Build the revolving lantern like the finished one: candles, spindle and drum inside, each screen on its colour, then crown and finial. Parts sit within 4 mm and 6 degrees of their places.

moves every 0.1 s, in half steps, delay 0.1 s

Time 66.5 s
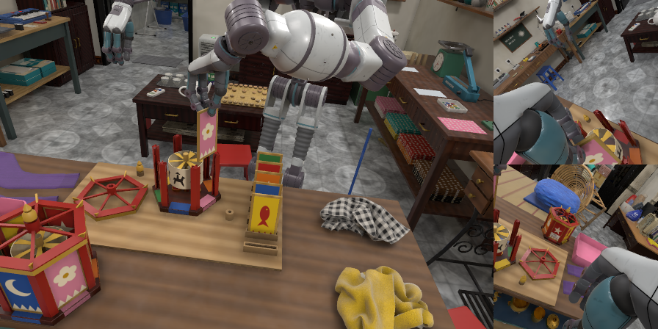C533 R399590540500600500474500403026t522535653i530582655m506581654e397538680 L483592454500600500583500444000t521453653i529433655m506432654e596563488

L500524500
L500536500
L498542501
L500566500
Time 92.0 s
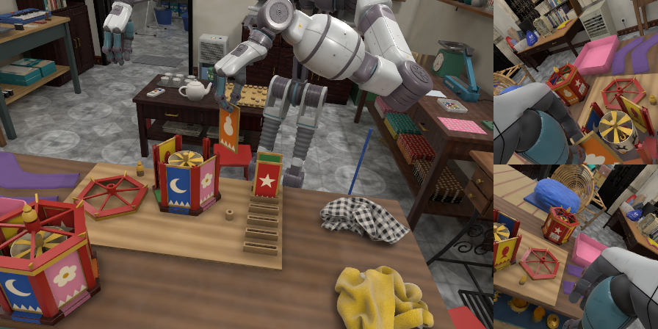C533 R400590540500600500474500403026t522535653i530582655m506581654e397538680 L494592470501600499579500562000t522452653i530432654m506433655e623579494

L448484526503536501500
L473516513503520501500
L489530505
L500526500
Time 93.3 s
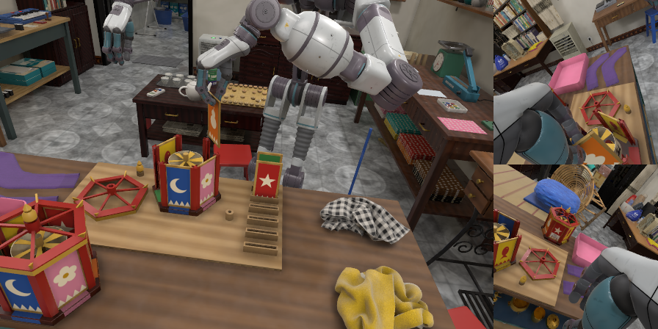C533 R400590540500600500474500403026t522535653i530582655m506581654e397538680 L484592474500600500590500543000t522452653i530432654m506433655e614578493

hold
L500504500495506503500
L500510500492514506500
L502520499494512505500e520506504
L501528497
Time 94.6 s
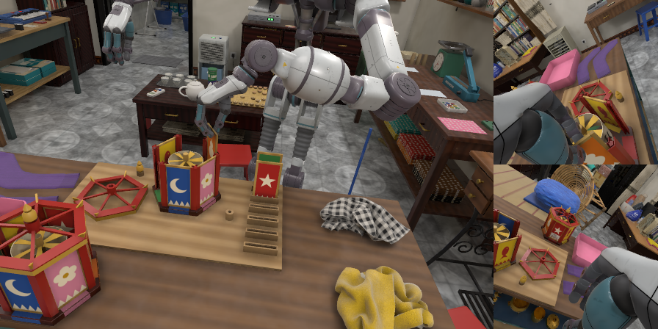C533 R400590540500600500474500403026t522535653i530582655m506581654e397538680 L484620474498600496593503538000t522452653i530432654m506433655e620591500

L500554500
L500534500
L500518500
hold
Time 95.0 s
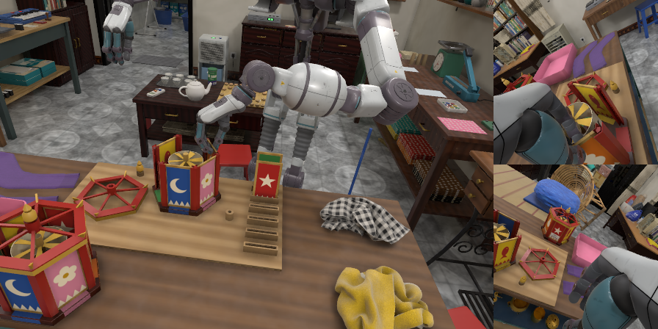C533 R400590540500600500474500403026t522535653i530582655m506581654e397538680 L484632474497600496593504537000t522453653i530432654m506433655e621595502

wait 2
L500500500t501494498i500504498m500503498
Lt501500500i500501500m500501500
Lt500501500i500499500m500499500
L500498500
Lt500501500i500499500m500499500
L500494500i500499500m500498500
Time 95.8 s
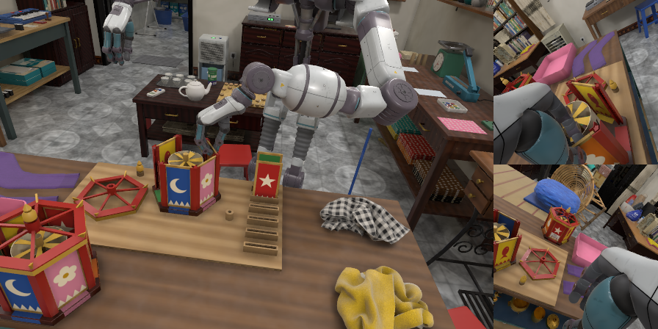C533 R400590540500600500474500403026t522535653i530582655m506581654e397538680 L484633474497600496593504537004t522455653i530430654m506432655e621595503

L500482500t500504500i500495500m500495500
L500466500t500508500i500491500m500490500
L504442498500498500500t500510500i500489501m500489500
L510428498500494500500t500507500i500493501m500492500
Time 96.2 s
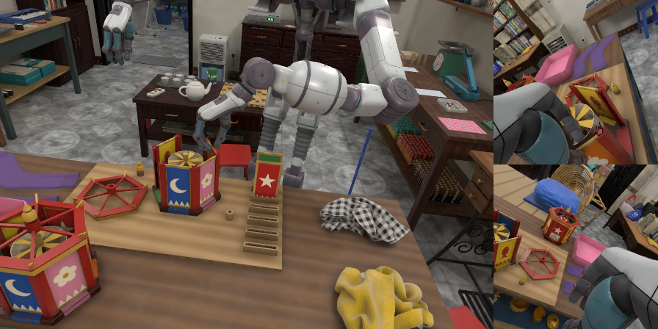C533 R400590540500600500474500403026t522535653i530582655m506581654e397538680 L484628474497600496593504538017t522461653i530423654m506424655e621594502

L531438495502478499500
L554464493502460499500
L580486487504440498500
L595494483504428498500
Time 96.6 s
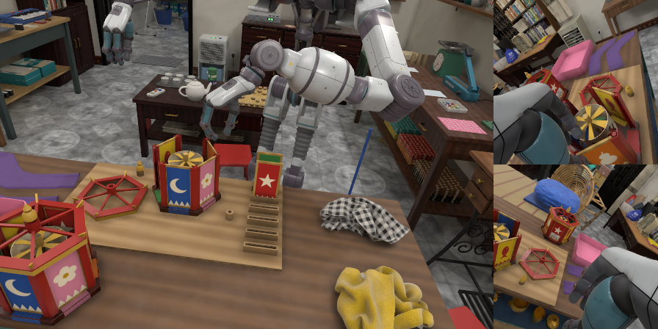C533 R399590540500600500474500403026t522535653i530582655m506581654e397538680 L492618473498600496584504555027t522466653i530418655m506418655e624591501

L604496481504424498500e547512516
L602500482503424497500e540510515
L599498481503424497500e531510514
L594502483501428497500e523514516
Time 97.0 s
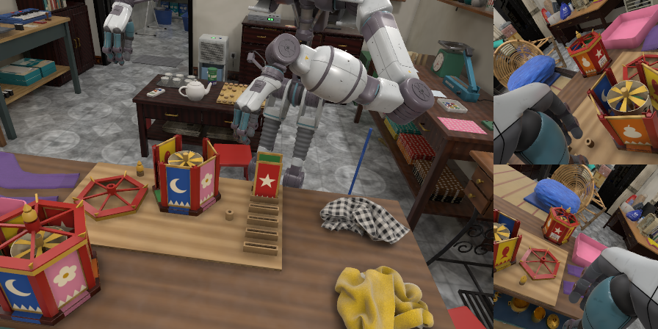C533 R400590540500600500474500403026t522535653i530582655m506581654e397538680 L512617469499600499545501589027t522466653i530418655m506418655e634594504

L577514486501442497500e518516516
L555530490501458497500e513518514
L528536494501476497500e506514513
L510538498
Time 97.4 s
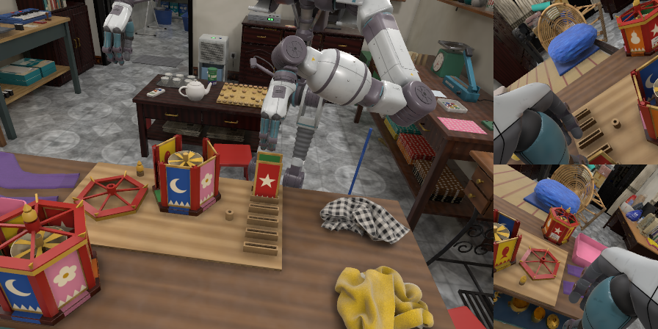C533 R400590540500600500474500403026t522535653i530582655m506581654e397538680 L526620467499600500510500600027t522466653i530418655m506418655e639597508

L500524500
hold
hold
hold
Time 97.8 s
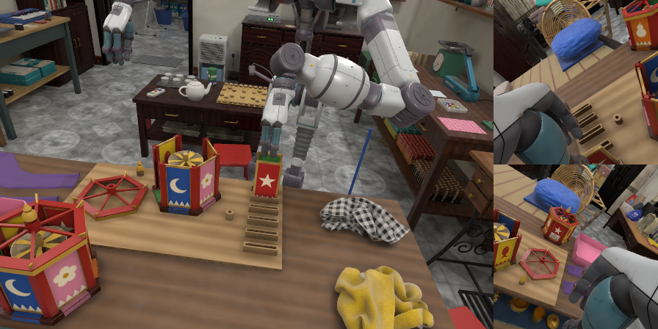C533 R399590540500600500474500403026t522535653i530582655m506581654e397538680 L527624467500600500508500600027t522466653i530418655m506418655e639599509

L506512495t499496500i500505500m500504500
L512526492t499495500i500506500m500506500
L514548492t500495500i500507500m500506500
L508558494t500496500i500507500m500506500
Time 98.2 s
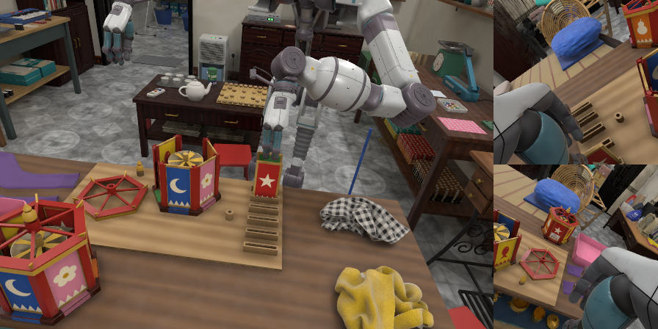C533 R399590540500600500474500403026t522535653i530582655m506581654e397538680 L528627466500600500508500600019t521462653i530423655m506423655e641599510

L503554497t500496500i500507499m500506499
L502536499t500496500i500507499m500506499
L500518500t500496500i500506500m500505500
Lt500496500m500504500
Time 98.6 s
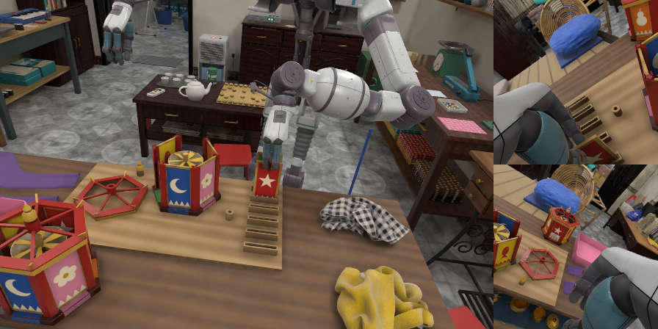C533 R399590540500600500474500403026t522535653i530582655m506581654e397538680 L529637465500600500508500600006t521457653i530432655m506430654e643603513

Lt500501500i500501500m500505500
Lt500496498i500504498m500500499
Lt501490497i499507497m500501499
L500496500t501485495i499509496m500502498
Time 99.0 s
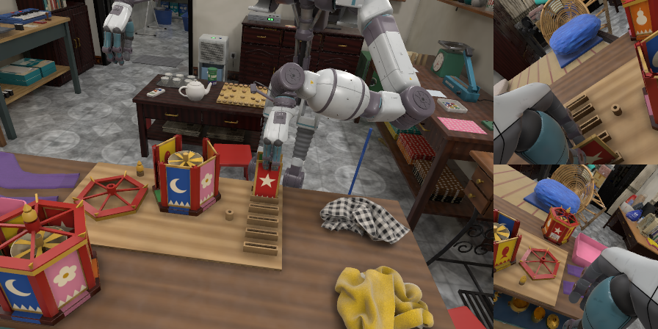C533 R400590540500600500474500403026t522535653i530582655m506581654e397538680 L529637465500600500508500600002t521456653i530434654m506433654e643603514

L500482500e500490491
L500462500e498484486
L498434501i500509497e493478479
L494410501m501503499e481472473
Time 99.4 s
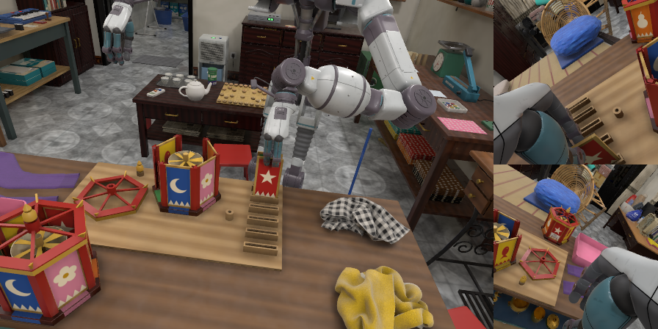C533 R400590540500600500474500403026t522535653i530582655m506581654e397538680 L529632465500600500508500600000t521454652i529434654m506433654e643601512

L475386507e457468463
L452378515e429466456
L421384525e395470454
L400400531e373472457
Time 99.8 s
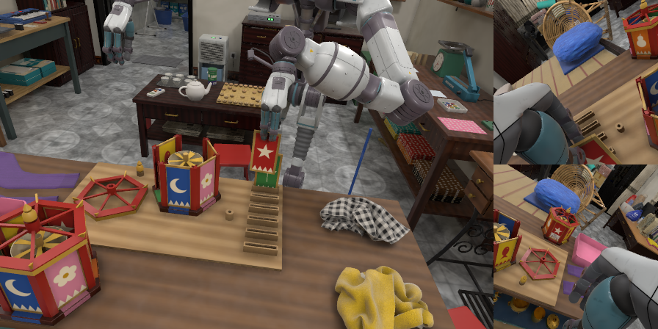C533 R400590540500600500474500403026t522535653i530582655m506581654e397538680 L523610467500600500508500600000t521454652i530434655m506432654e635596506

L381420537t502488497m500505498e357474467
L373432541e353468473
L370438542e366436467
L372442541e380406463
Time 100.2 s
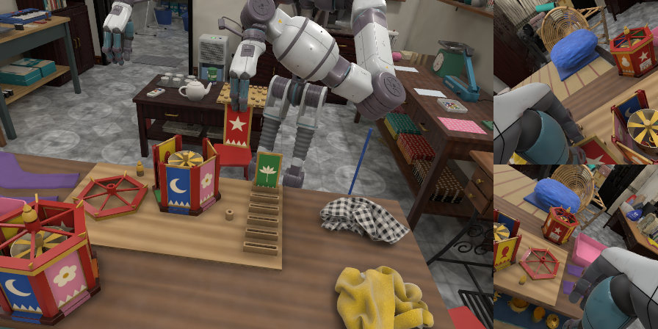C533 R399590540500600500474500403026t522535653i530582655m506581654e397538680 L499594475500600500508500600000t521454653i530434655m506432654e608590498

L373444539e387396468
L379454538e391410482
L400488532e417432492
L427520523e450446492
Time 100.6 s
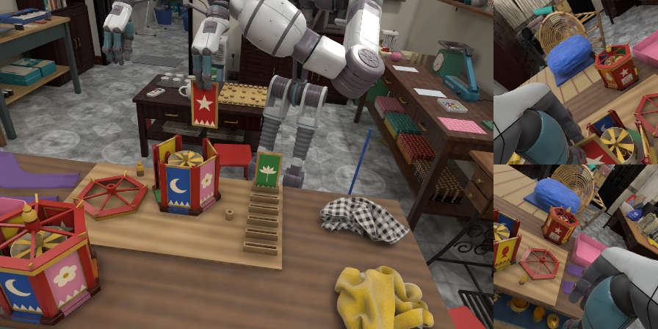C533 R400590540500600500474500403026t522535653i530582655m506581654e397538680 L474584482501600500508500600000t521454653i530434655m506432654e584571492

L461542511e487460491
L488544503e507474490
L504530498e515488493
L505512497501498502500e510496498
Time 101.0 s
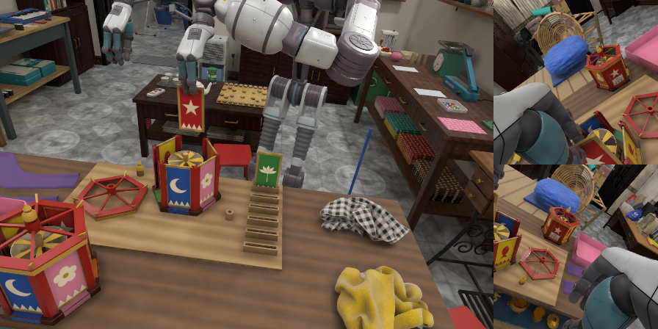C533 R399590540500600500474500403026t522535653i530582655m506581654e397538680 L466591485501600500508500600000t521454653i530434655m506432654e578562491

hold
L498500501
hold
hold
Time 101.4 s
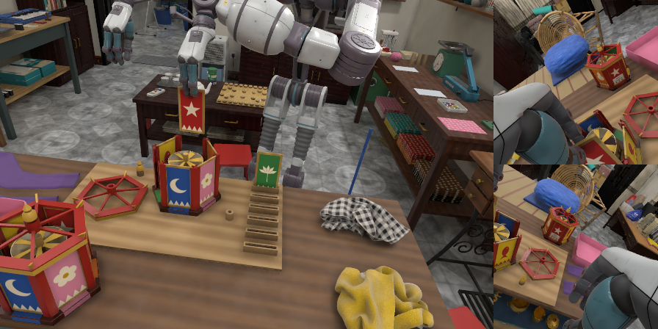C533 R399590540500600500474500403026t522535653i530582655m506581654e397538680 L467592485500600500507500600000t521454653i530434655m506432654e579562491

L502504504494496501500e502482495
L503508505487494501500e498468492
L503518505489494501500e499478494
L501528502
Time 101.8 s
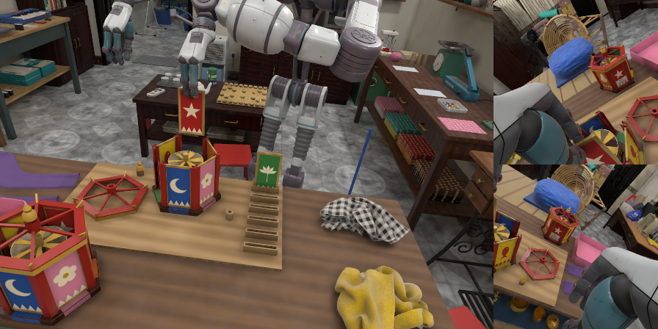C533 R400590540500600500474500403026t522535653i530582655m506581654e397538680 L467593485500600495504505600000t521454653i530434655m506432654e579558490

L500542500
L499552498
L500574500
L500594500498500501500e507542510
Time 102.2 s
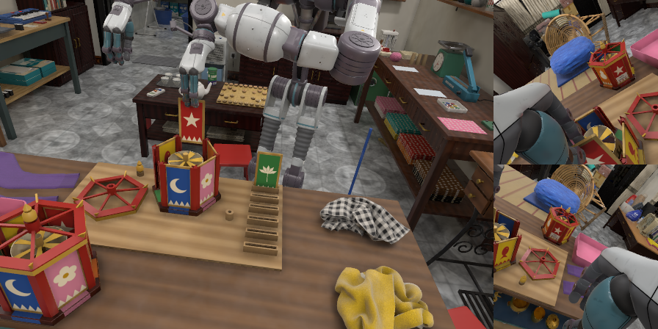C533 R399590540500600500474500403026t522535653i530582655m506581654e397538680 L467602485500600494504506600000t521454653i530434655m506433654e579561490

L500606500e508544512
L500602500e508544514
L500590500e507542515
L500576500e504536514
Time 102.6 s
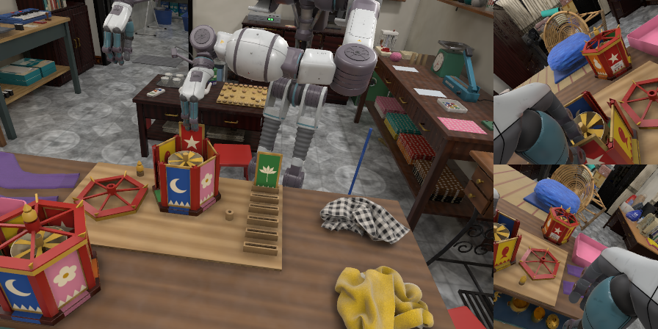C533 R399590540500600500474500403026t522535653i530582655m506581654e397538680 L467623485500600493504507600000t521454653i530434655m506433654e581570493

L500554500e502524510
L500534500
L500514500
hold
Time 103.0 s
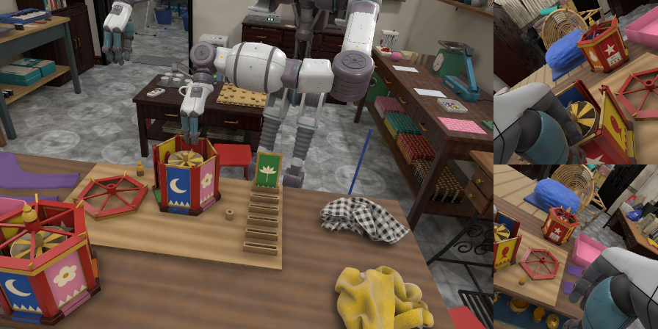C533 R399590540500600500474500403026t522535653i530582655m506581654e397538680 L467632485500600493504507600000t521454653i530434655m506433654e581575495

L500502500
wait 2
L500500500t501494498i500505498m500502499
L500498500t499500500i500501500m500501500
Lt500501500i500499500m500499500
hold
L500498500t500501500i500499500m500499500
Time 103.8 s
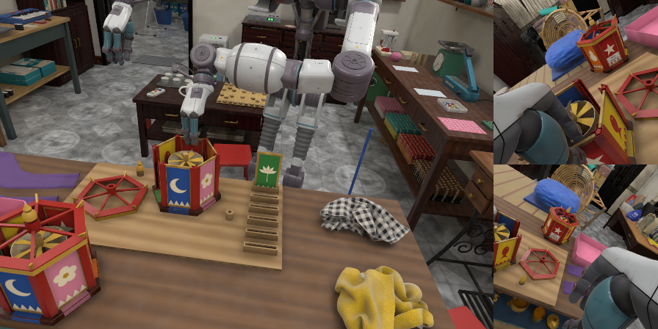C533 R399590540500600500474500403026t522535653i530582655m506581654e397538680 L467633485500600493504507600003t521456653i530433655m506432655e582576495

L500494500i500499500m500498500
L500482500t500505500i500495500m500495500
L500464500t500508500i500489500m500491500
L504438500t500510500i500487500m500489500
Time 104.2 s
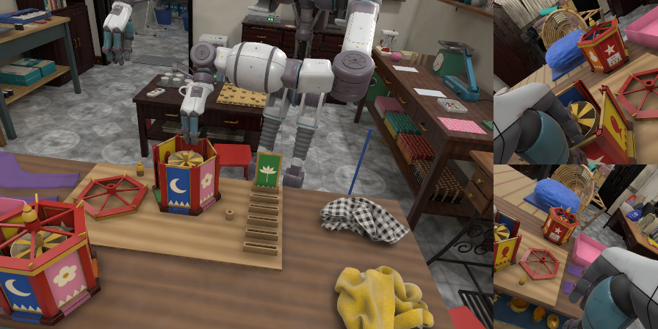C533 R399590540500600500474500403026t522535653i530582655m506581654e397538680 L467631485500600493504507600008t521458653i530431655m506429655e582575495

L514422498t500506500i500491500e508462483
L545434497502502499500t500502500e540466477
L580460492504502498500e575480477
L614486489e612494481
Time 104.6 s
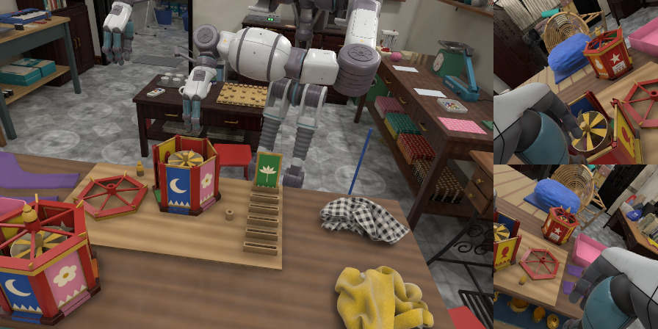C533 R399590540500600500474500403026t522535653i530582655m506581654e397538680 L470618485499600493504507600028t521466653i530418655m506418655e585569492

L633496487504502500500e632496486
L644502487506502499500e646494492
L644506489508502498500e648494502
L640502489506502499500e648488511
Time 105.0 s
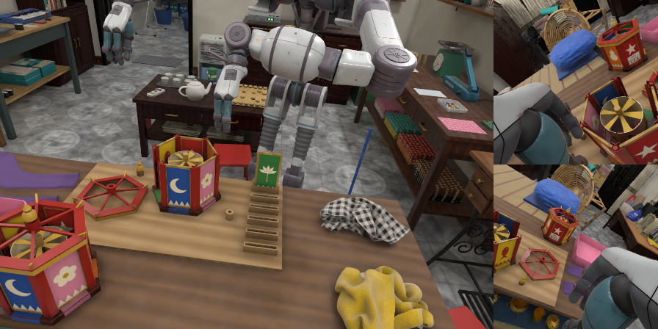C533 R400590540500600500474500403026t522535653i530582655m506581654e397538680 L495616483499600496506504600028t521466653i530418655m506418655e610568489

L636502488505502497500e644484517
L615518491505502497500e623490523
L586528491504502498500e592496524
L546536494e552504518
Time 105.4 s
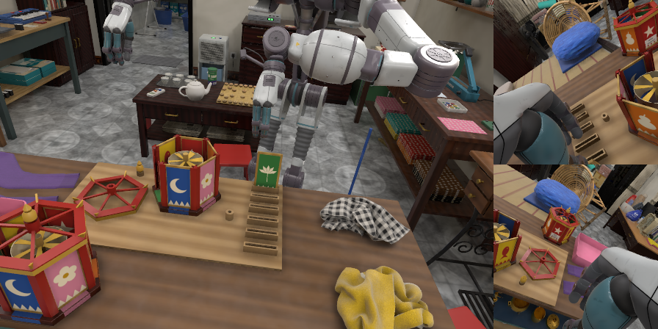C533 R400590540500600500474500403026t522535653i530582655m506581654e397538680 L522617481500600499507501600028t521466653i530418655m506418655e638566492

L517540499e520512511
L500526500e502510504
hold
hold
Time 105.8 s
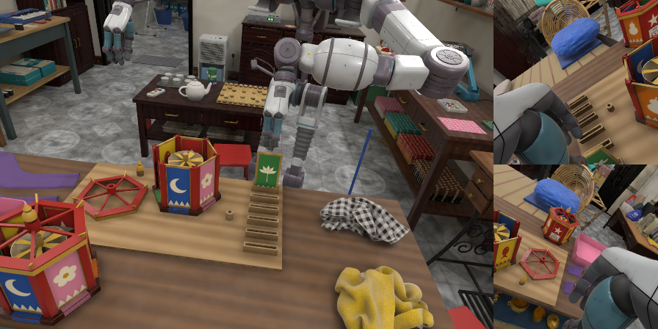C533 R400590540500600500474500403026t522535653i530582655m506581654e397538680 L528624480500600500508500600028t521466653i530418655m506418655e645567495

hold
hold
hold
L505512496t501496500i500504500m500504500
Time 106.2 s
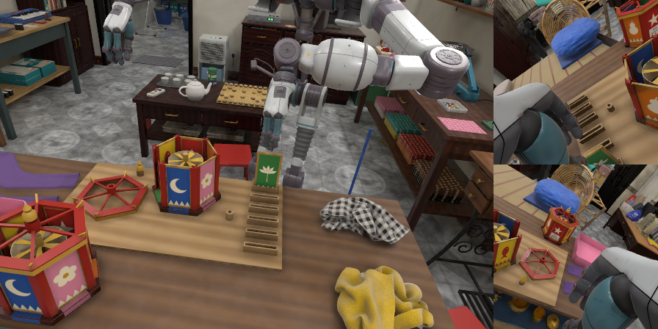C533 R400590540500600500474500403026t522535653i530582655m506581654e397538680 L528624480500600500508500600028t521466653i530418655m506418655e645567495

L509526491t501494500i500506500m500505500
L509548491t500495500i500506500m500505500
L506560495t500496500i500506500m500505500
L504554498t500496500i500506500m500505500
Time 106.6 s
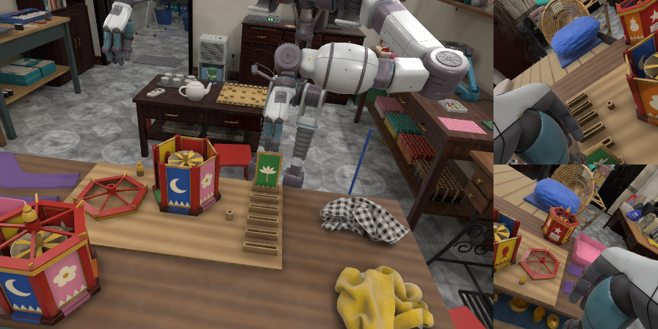C533 R399590540500600500474500403026t522535653i530582655m506581654e397538680 L529629479500600500508500600018t522461653i530424655m506423655e646569496

L502538499t500496500i500506500m500505500e502510504
L500516500t500496500i500507500m500505500
L500506500t500496500i500507500m500505500
Lt500496500i500505499m500506500
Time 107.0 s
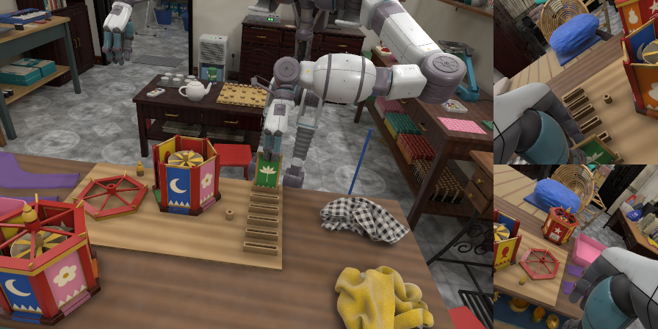C533 R399590540500600500474500403026t522535653i530582655m506581654e397538680 L529637479500600500508500600006t522456653i530431655m506429655e646572497

Lt500499500m500501500
Lt500494498i499506498m500501499
L500498500t501488496i499509497m500502498
L500482500t501485495i499511496m500503498
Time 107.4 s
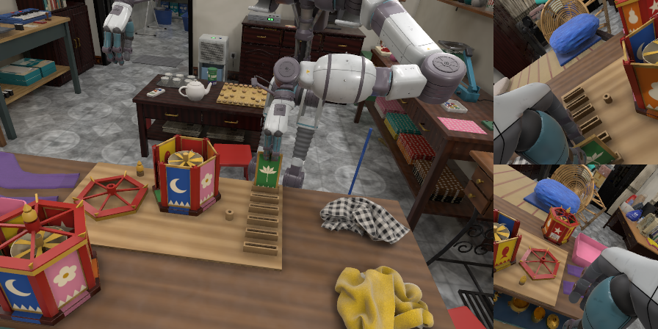C533 R400590540500600500474500403026t522535653i530582655m506581654e397538680 L529637479500600500508500600002t521455653i530434655m506433655e647572497

L500462500
L497430499t501485495i499512495m500504498
L490404498500504500500i499512496e494458483
L472378493500510500500i500511496e482444475
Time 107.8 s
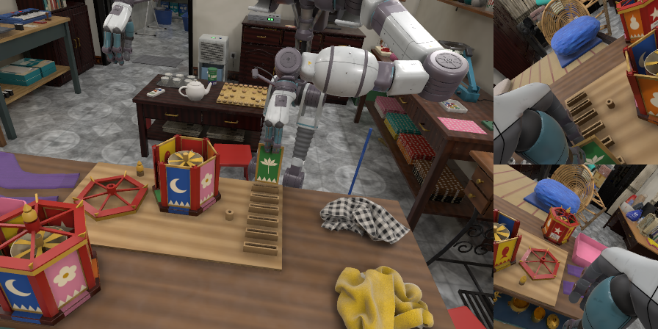C533 R400590540500600500474500403026t522535653i530582655m506581654e397538680 L529627479500600500508500600000t521454653i529435655m506433654e647570496

L453368489500518500500e467438471
L425374481502526499500e448442469
L402392474502534499500e432448467
L382414468502542499500e419458471
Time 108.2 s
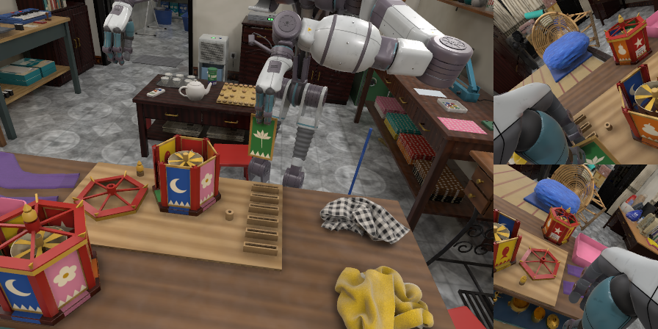C533 R400590540500600500474500403026t522535653i530582655m506581654e397538680 L518603476500600500522500598000t521454653i530435655m506432654e641558491

L369432463500548500500e411466475
L361452460499550503500e408474481
L357470462499552503500e403482485
L355478461499554503500e397488492
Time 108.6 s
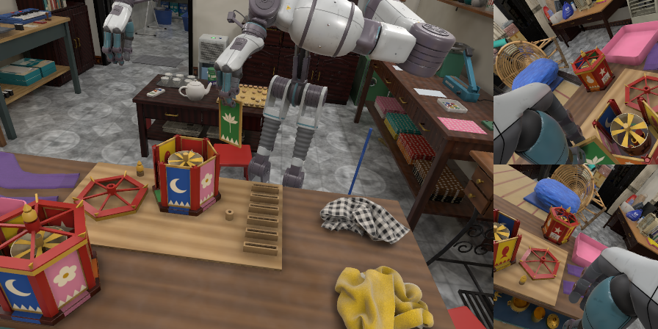C533 R400590540500600500474500403026t522535653i530582655m506581654e397538680 L492590469501600500552499585000t521454653i530435655m506432654e623550485

L352480460499554503500e391488497
L354484459500552504500e386490502
L359488461500550504500e383492508
L381500466498542505500t503486495e398498512
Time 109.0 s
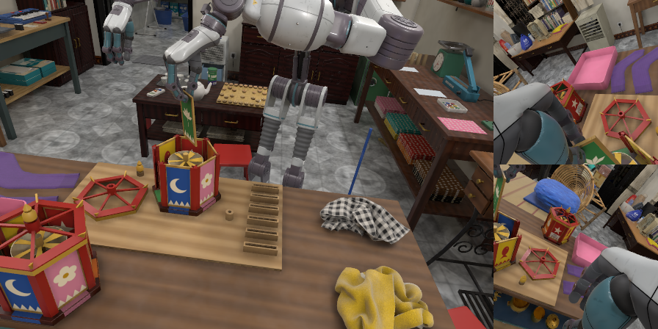C533 R400590540500600500474500403026t522535653i530582655m506581654e397538680 L463586461501600501580498560000t521454653i530435655m506432654e600547484

L409510474497532503500
L451532485499518503500
L481542493499508503500
L498534496
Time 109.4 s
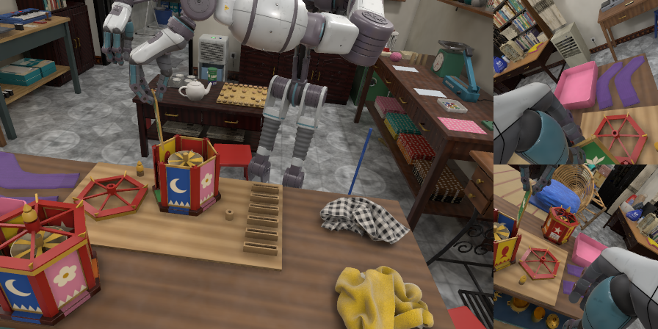C533 R399590540500600500474500403026t522535653i530582655m506581654e397538680 L447589457501600501590499544000t521454653i530435655m506432654e582547487

hold
hold
hold
hold
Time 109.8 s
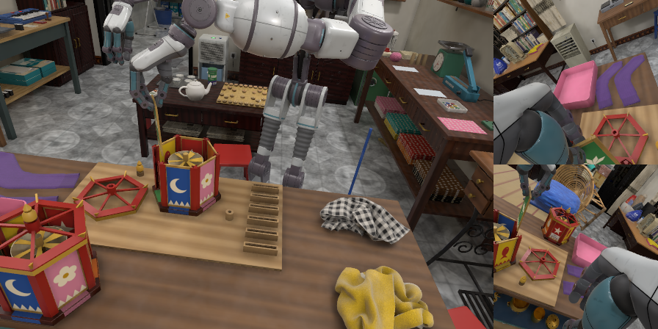C533 R400590540500600500474500403026t522535653i530582655m506581654e397538680 L447592456500600500590500543000t521455653i530435655m506432654e582549487

hold
L503502501498494505500
L504506500496488511500
L505518502496488511500
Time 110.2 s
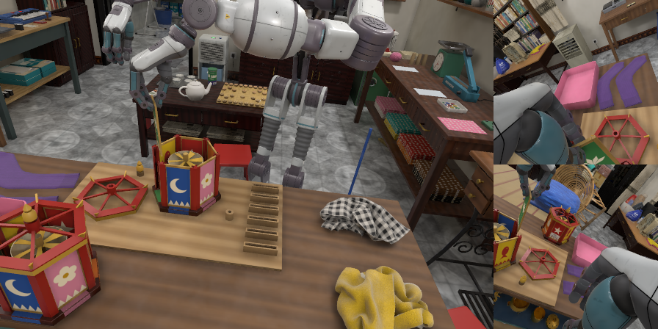C533 R399590540500600500474500403026t522535653i530582655m506581654e397538680 L446592457498600499589502546000t521455653i530435655m506432654e583550487

L503528501499492507500
L500540500499496503500
L497550499
L499574498e501530506
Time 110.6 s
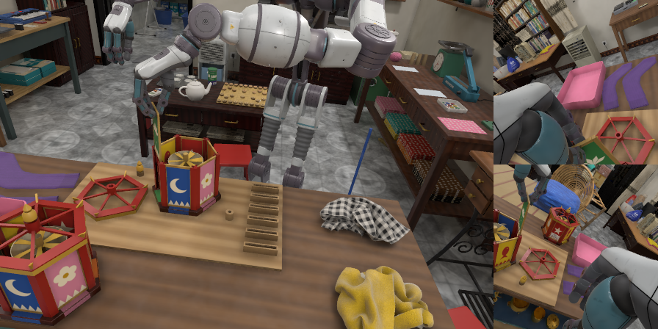C533 R400590540500600500474500403026t522535653i530582655m506581654e397538680 L447598457494600497586507550000t521455653i530435655m506432654e586554487

L500592500e502540508
L502606499e501548513
L500608500e498552514
L500592500
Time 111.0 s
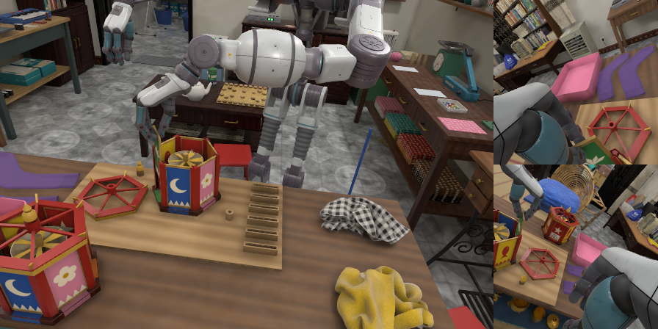C533 R400590540500600500474500403026t522535653i530582655m506581654e397538680 L447617457494600498586506550000t521455653i530435655m506432654e586562489

L500580500
L500554500
L500534500
L502516499
